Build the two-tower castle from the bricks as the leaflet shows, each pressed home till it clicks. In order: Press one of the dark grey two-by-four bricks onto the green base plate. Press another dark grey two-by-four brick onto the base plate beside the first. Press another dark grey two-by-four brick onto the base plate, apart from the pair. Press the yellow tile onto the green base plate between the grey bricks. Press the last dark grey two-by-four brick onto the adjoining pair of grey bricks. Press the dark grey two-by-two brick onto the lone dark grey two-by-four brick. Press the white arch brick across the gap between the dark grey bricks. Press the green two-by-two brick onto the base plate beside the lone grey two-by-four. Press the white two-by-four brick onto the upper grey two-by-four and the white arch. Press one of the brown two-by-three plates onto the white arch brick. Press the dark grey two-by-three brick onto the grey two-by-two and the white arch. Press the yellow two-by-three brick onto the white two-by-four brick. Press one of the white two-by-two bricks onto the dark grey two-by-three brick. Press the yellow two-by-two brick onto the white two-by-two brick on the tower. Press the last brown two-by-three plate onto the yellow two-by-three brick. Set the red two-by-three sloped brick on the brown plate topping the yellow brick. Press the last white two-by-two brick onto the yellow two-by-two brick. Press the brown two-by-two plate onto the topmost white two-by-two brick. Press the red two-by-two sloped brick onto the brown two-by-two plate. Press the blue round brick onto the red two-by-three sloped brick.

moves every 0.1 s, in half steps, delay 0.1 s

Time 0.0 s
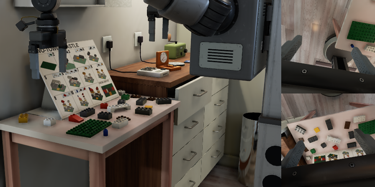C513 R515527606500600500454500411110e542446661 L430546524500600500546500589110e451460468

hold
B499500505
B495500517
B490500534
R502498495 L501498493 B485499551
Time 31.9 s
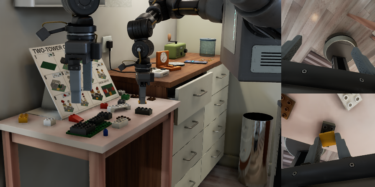C513 R498591611500600500481500598031e516497663 L463547461500600500508500600110e503460418

R445486393500446500500
R440488396500444500500
R433486401498444501500
R427488406498446501500
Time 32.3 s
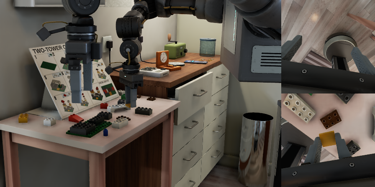C513 R486589589500600500444500583031e501495642 L463546461500600500508500600110e503460418

R420490410498446501500
R420494416500448500500
R425504425501454502500
R434518436501462502500
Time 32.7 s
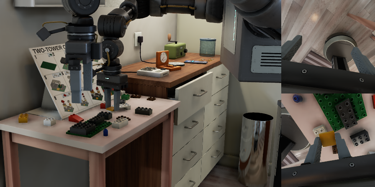C513 R469587571501600501418500557031e493494621 L463546461500600500508500600110e503460418

R452534454499470503500
R469542473499478503500
R485542487498484501500
R494534496500490500500
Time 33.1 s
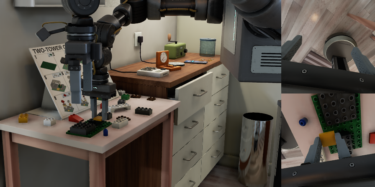C513 R462595564500600500409500541031e491499609 L463546461500600500508500600110e503460418

R500522500
R502512499
R501506502
hold
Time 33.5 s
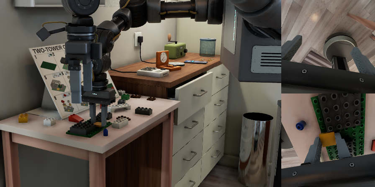C513 R462599564500600500408500540031e491501608 L463546461500600500508500600110e503460418

hold
hold
R496502497
R494504496
R496504497
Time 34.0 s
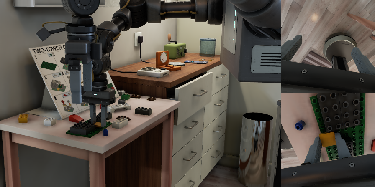C513 R461599563500600500408500540031e491501608 L463546461500600500508500600110e503460418

R500504500498498501500
R500506500
R500508500500500500500
R500506500
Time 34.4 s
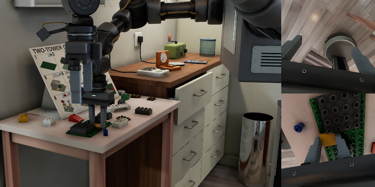C513 R461600563500600500408500539031e491502608 L463546461500600500508500600110e503460418

hold
hold
hold
hold
R502502499500500500510
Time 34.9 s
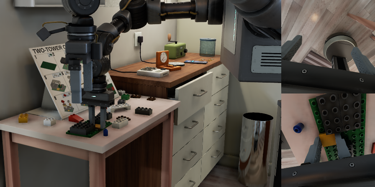C513 R461600563500600500408500539031e491502608 L463546461500600500508500600110e503460418

hold
R500500500
hold
R500498500
R500488500
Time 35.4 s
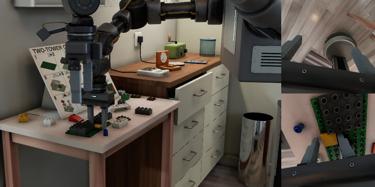C513 R461600563500600500408500539041e491502608 L463546461500600500508500600110e503460418

R500476500
R500480500
hold
hold
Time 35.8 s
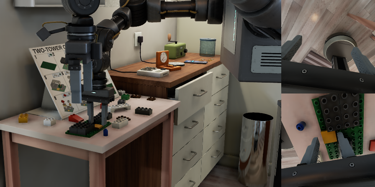C513 R461597563500600500408500539041e491500608 L463546461500600500508500600110e503460418

R500500500500500500460
hold
hold
hold
hold
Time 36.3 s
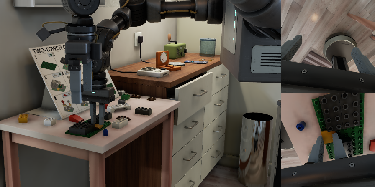C513 R461597563500600500408500539007e491500608 L463546461500600500508500600110e503460418

hold
R501502502
R501508502
R500514500
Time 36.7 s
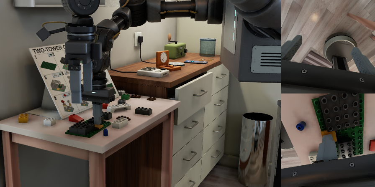C513 R461597563500600500408500539000e491500608 L463546461500600500508500600110e503460418

R500518500
R500518500
R500522500
R500526500
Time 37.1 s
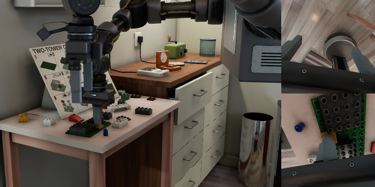C513 R461600563499600500408499539000e491502608 L463546461500600500508500600110e503460418

R500524500
hold
hold
R500512500
R501500502
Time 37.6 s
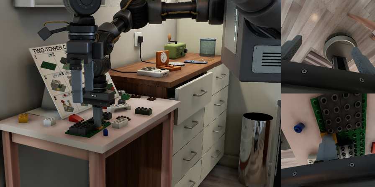C513 R461600563499600500408499539000e491502608 L464546461500600500508500600110e503460418

R506486508499502498500
R515472517500508500500e501476526
R532468540500528500500e508474554
R551478562500548500540
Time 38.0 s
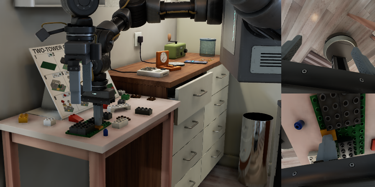C513 R463596565500600500410500543000e492498614 L463546461500600500508500600110e503459418

R562486579498562501540
R566492584500570500540
R565492582499574498540
R567492581499578498530
